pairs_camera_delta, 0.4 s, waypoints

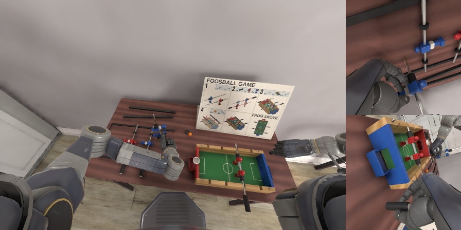R 519 181 652, -10 20 97, -98 18 -13, 6, tips 15 31 124, 16 60 126, 7 44 64, -10 42 57, -21 39 53. L -58 105 695, -26 -78 57, -8 -57 -82, 6, tips 9 -34 124, 25 -55 125, 5 -54 123, -10 -42 57, -21 -38 54. Base. Head 0 53. Camera 702, 0 -60 -80

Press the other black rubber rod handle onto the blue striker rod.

R: position x=-121 y=-86 z=-28 rotation rx=-0.6 ry=+9.0 rz=+4.0 grip=-6 thumb thumb_x=+1 thumb_y=+11 thumb_z=-3 index index_x=+2 index_y=-11 index_z=-3 middle middle_x=+0 middle_y=+0 middle_z=+0 ring ring_x=+0 ring_y=-1 ring_z=+0 little little_x=+1 little_y=+0 little_z=+0 | L: position x=+0 y=+0 z=+0 grip=-6 thumb thumb_x=+13 thumb_y=-38 thumb_z=-18 index index_x=-5 index_y=+17 index_z=-7 middle middle_x=+0 middle_y=+12 middle_z=-6 ring ring_x=+0 ring_y=+0 ring_z=+0 little little_x=+0 little_y=+0 little_z=+0 | base forward=+0 left=+0 turn_left=+0.0
